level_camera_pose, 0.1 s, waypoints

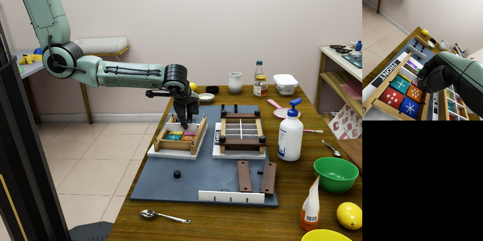R -16 492 1009, 5 100 5, 23 -6 97, 0, tips 19 47 148, 31 66 150, 8 66 150, -13 51 67. Base. Camera 577, -3 43 90, 100 7 0
R496623502505600505523494597000t500500500i500500500m500500500r500500500 B500500500

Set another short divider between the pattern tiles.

R496623502503600505523494597000t501511496i499495498m499494498r500499501
